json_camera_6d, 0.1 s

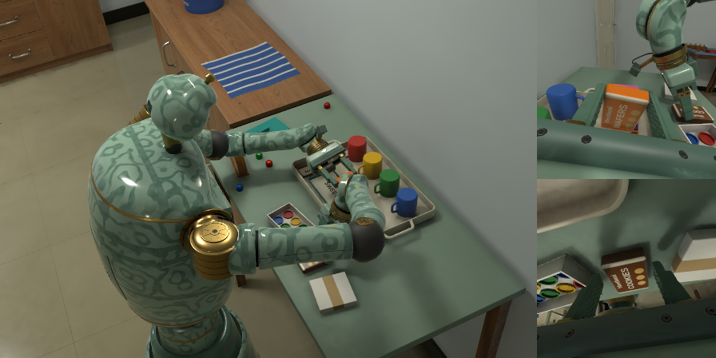R 149 195 1659, -34 81 48, 40 59 -70, 68. L 217 -4 1729, 47 59 -66, -86 48 -17, 55. Base. Camera 2110, -10 -73 -67
{"right": {"position": [0.149, 0.195, 1.659], "rotation": [0.849, 0.046, 0.526, 0.402, 0.589, -0.701], "gripper": 0.068}, "left": {"position": [0.217, -0.004, 1.729], "rotation": [-0.216, -0.644, -0.734, -0.858, 0.484, -0.172], "gripper": 0.055}, "base": [0.000, 0.000, 0.000]}

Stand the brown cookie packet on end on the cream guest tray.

{"right": {"position": [0.151, 0.204, 1.667], "rotation": [0.851, 0.040, 0.523, 0.402, 0.591, -0.699], "gripper": 0.065}, "left": {"position": [0.212, 0.002, 1.727], "rotation": [-0.223, -0.651, -0.726, -0.861, 0.481, -0.167], "gripper": 0.053}, "base": [0.000, 0.000, 0.000]}
